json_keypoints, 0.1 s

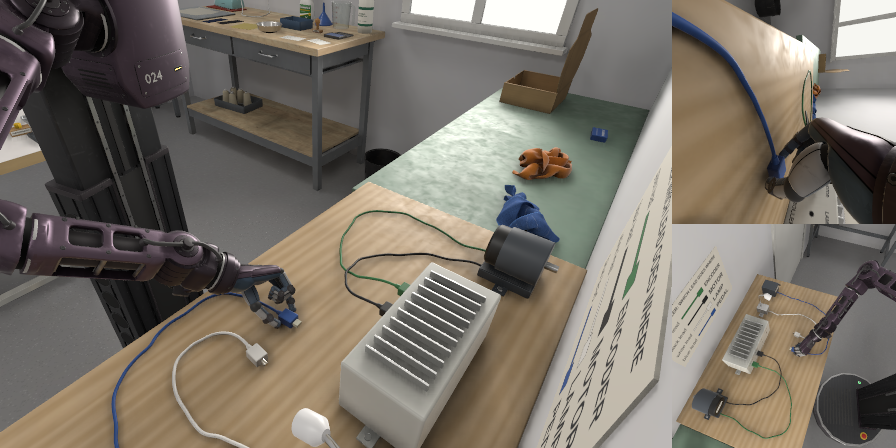R 458 -185 14, 67 -12 -73, 18 98 0, 16, tips 13 18 104, 13 58 105, 6 37 62, -8 34 56, -18 33 50. Camera 704 -568 537, -30 74 -59, 92 40 3
{"arm": {"points": [376.6, -170.5, 101.8, 454.3, -203.2, 14.5, 460.8, -167.4, 14.4], "thumb": [13.2, 18.3, 104.3], "index": [12.8, 57.8, 105.4], "middle": [5.7, 36.7, 61.7], "ring": [-8.0, 33.7, 55.7], "little": [-18.2, 33.3, 50.2]}}

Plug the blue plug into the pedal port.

{"arm": {"points": [378.6, -171.2, 99.9, 456.9, -201.3, 12.7, 462.3, -171.0, 12.6], "thumb": [12.2, 21.9, 104.3], "index": [12.7, 52.9, 105.4], "middle": [5.7, 36.7, 61.8], "ring": [-8.0, 33.7, 55.8], "little": [-17.3, 33.4, 50.0]}}
